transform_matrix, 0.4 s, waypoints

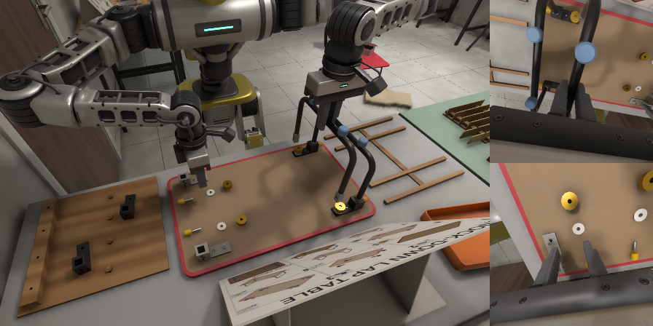R 341 -121 69, 0 0 -100, 100 6 0, 37. L 396 175 217, 0 0 -100, 6 -100 0, 13. Base. Camera 813 -124 591, -67 17 -72, 27 96 -2
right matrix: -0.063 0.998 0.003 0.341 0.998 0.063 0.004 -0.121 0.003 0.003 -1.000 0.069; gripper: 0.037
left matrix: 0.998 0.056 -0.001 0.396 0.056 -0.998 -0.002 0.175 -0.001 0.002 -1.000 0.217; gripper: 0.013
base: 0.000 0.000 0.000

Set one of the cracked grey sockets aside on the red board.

right matrix: -0.063 0.998 0.001 0.304 0.998 0.063 0.003 -0.164 0.003 0.001 -1.000 0.068
left gripper: 0.000
